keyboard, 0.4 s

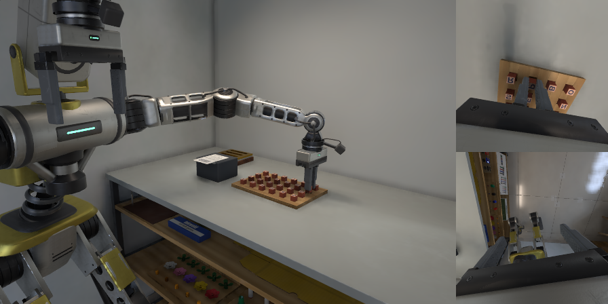R -215 60 490, 0 100 0, -45 0 -89, 110. L 264 357 949, 0 100 0, -71 0 -71, 15. Base. Camera 396, 0 25 97, 100 0 0

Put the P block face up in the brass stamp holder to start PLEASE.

L> a11 r36 w27 q11 x15
